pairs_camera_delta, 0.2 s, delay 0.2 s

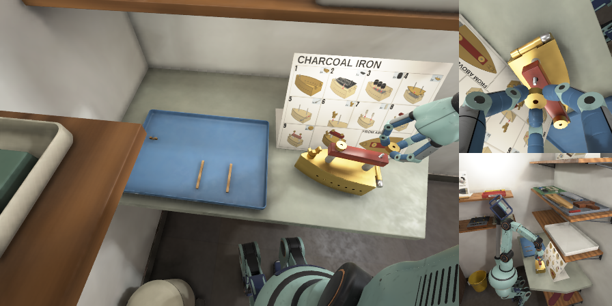R 398 -15 478, -9 42 90, -95 23 -20, 21, tips 0 -18 146, 16 9 146, -16 10 146. Base. Head -7 59. Camera 597, 0 -52 -86

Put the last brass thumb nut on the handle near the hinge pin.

position x=+0 y=+5 z=+12 rotation rx=-0.5 ry=+0.5 rz=-0.3 grip=-15 thumb thumb_x=+0 thumb_y=+7 thumb_z=-3 index index_x=-9 index_y=-4 index_z=-4 middle middle_x=+10 middle_y=-7 middle_z=-5
